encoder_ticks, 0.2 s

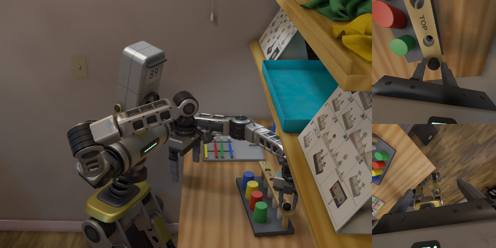R joints 153 33 -118 91 -40 101 -130, 367 -167 1230, 0 0 -100, 0 -100 0, 110. L joints 91 17 -85 49 -92 95 -49, 595 159 964, -1 0 -100, 99 16 -1, 37. Torso joints 388. Base. Camera 936 -1092 1932, -47 76 -46, 85 52 -1
3787,2428,701,3087,1589,3202,564,110,3088,2245,1076,2602,1002,3127,1488,37,388,0,0,2048

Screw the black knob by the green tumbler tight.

3787,2428,701,3087,1589,3201,565,110,3087,2247,1079,2605,1000,3126,1808,37,388,0,0,2048
